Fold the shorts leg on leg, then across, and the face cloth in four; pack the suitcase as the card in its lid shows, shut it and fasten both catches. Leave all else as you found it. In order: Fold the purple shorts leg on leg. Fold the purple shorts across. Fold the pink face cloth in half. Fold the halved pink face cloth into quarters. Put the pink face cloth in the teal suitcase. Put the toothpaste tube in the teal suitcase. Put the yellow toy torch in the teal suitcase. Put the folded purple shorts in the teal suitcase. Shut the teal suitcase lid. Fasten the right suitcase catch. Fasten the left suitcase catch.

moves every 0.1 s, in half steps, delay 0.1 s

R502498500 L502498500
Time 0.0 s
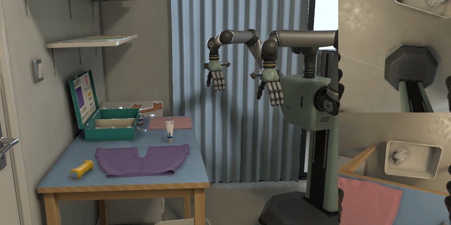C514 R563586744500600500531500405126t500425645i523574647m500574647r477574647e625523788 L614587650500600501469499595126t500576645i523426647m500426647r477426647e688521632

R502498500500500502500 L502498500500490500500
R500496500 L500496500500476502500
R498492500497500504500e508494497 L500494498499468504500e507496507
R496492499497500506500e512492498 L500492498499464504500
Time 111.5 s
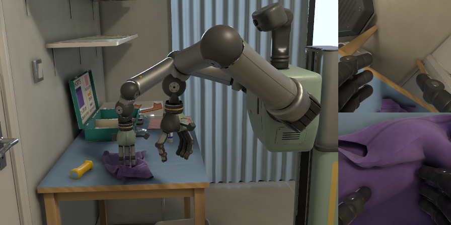C514 R455638593500600500510500401058t500461644i523538647m500538646r477538647e510540636 L502605527497600500418498443054t500537645i523465647m500465647r477465647e532514460

R513506482500502500500
R512504483t500500501
R510504485
R507504491502500500500
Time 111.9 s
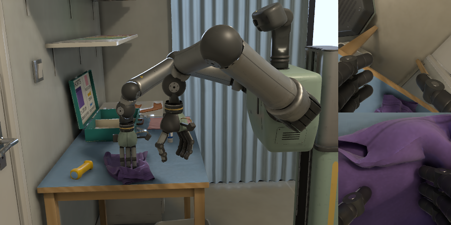C514 R456638589500600499508499400058t500461645i523538647m500538646r477538647e510540635 L502605527497600500418498443054t500537645i523465647m500465647r477465647e532514460

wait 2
Rr500501500
Ri500502500
R505506493
R508506487t500500499e496500481
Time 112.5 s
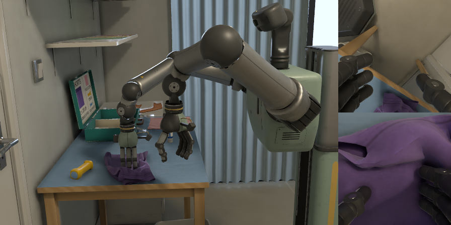C514 R457638588500600499508499400059t500461645i523538647m500538646r477538646e510540635 L502605527497600500418498443054t500537645i523465647m500465647r477465647e532514460

R508504483500502500500i500503500
R509504481
R509504477m500501501
R509504477502502500500r500501501
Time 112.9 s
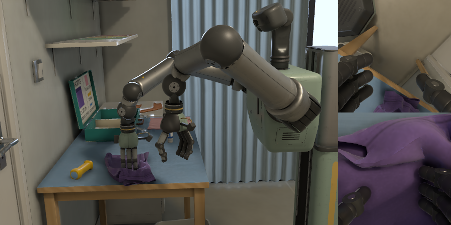C514 R458638585500600499507499400059t500461645i523538646m500538646r477538646e510540633 L502605527497600500418498443054t500537645i523465647m500465647r477465647e532514460

R509504477t500500501
R509504475500502498500
R510506473500502498500
R510506473
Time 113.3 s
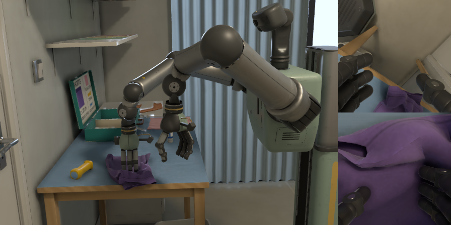C514 R459638581500600499506499400059t500460645i523538646m500537647r477537647e509540630 L502605527497600500418498443054t500537645i523465647m500465647r477465647e532514460

R510504473502502500500m500502500
R509504475i500502501r500502500
R510506473500502500500
R512506473500502500500m500502500
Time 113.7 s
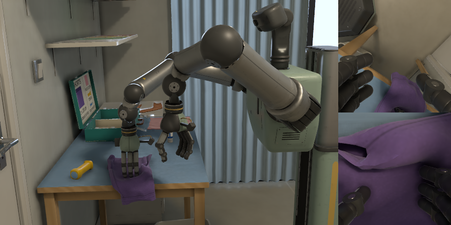C514 R460638575500600500504500400059t500460645i523538646m500537647r477537647e509541626 L502605527497600500418498443054t500537645i523465647m500465647r477465647e532514460

R511504475
R509504477502502500500r500502500
R509506479t500501499m500502500
R509506481500502498500
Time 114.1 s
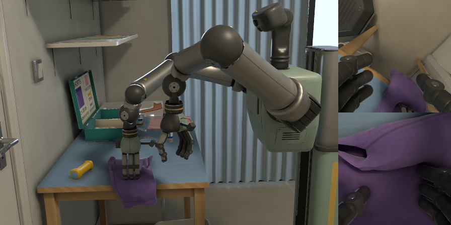C514 R461638570499600500503500400060t500460645i523538647m500538647r477538647e508541623 L502605527497600500418498443054t500537645i523465647m500465647r477465647e532514460

R508504483i500502500
R508504485t500501500
R505504491
R505504495
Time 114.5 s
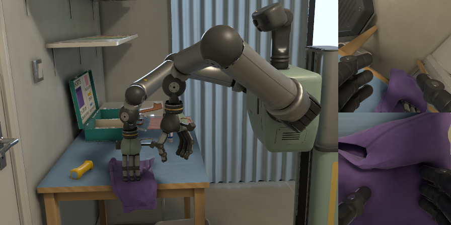C514 R462638567500600499501499400059t500461645i523538647m500538646r477538646e508542621 L502605527497600500418498443054t500537645i523465647m500465647r477465647e532514460

Ri500501500
hold
hold
hold
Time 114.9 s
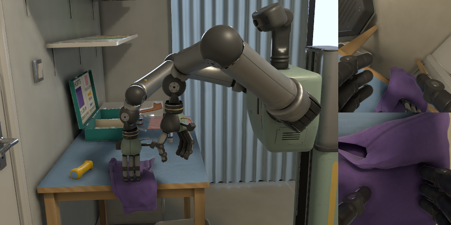C514 R462638566500600499501499400059t500461645i523538646m500538646r477538646e508542620 L502605526497600500418498443054t500537645i523465647m500465647r477465647e532514460

Rm500501500
Rt500500501
Rr500501501
hold
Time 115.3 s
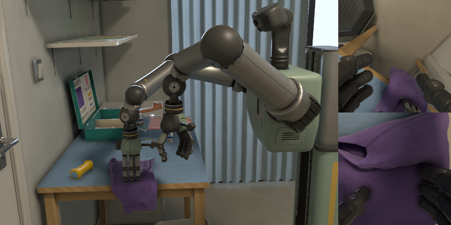C514 R462638566500600499501499400059t500461645i523538646m500538646r477538646e508542620 L502605526497600500418498443054t500537645i523465647m500465647r477465647e532514460

Rm500501501
hold
Ri500501501
Rt500500499
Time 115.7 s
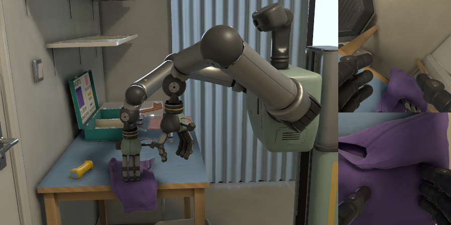C514 R462638566500600499501499400059t500461646i523538646m500538647r477538647e508542620 L502605526497600500418498443054t500537645i523465647m500465647r477465647e532514460

Rm500501500
hold
hold
R504506503i500501500r500501500 L499500496502506500500
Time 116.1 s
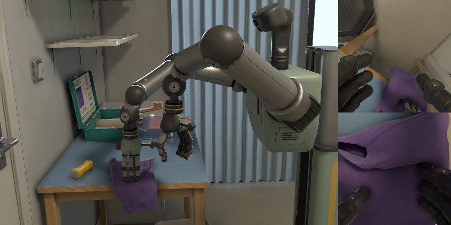C514 R462638566500600499502499400059t500461645i523538647m500538647r477538647e508542620 L502605526497600500418498443054t500537645i523465647m500465647r477465647e532514460

R503506506 L497502490506512499500t500501500i500499500m500499500e509506479
R503506508502500500500r500501500 L496504485510516499500e514512470
R503504510 L494506485510518501500r500499500
R502504514t500499500i500499500 L494506485510518501500
